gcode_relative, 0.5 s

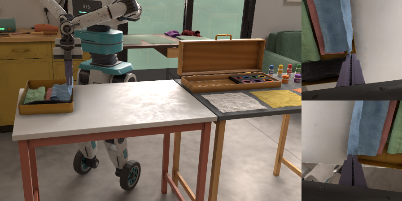R 349 31 116, 0 0 -100, 65 -76 -1, 2. L 528 182 115, 0 0 -100, -64 76 0, 2. Base. Camera 1747 1252 618, -83 -43 -35, -47 88 3

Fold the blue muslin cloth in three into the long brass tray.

T1 G91 G1 X16.2 Y-19.4 Z-4.5 A3.4 B3.1 C0.0 S0.0
T2 G91 G1 X15.7 Y-17.9 Z-3.0 A1.7 B1.4 C0.1 S2.8
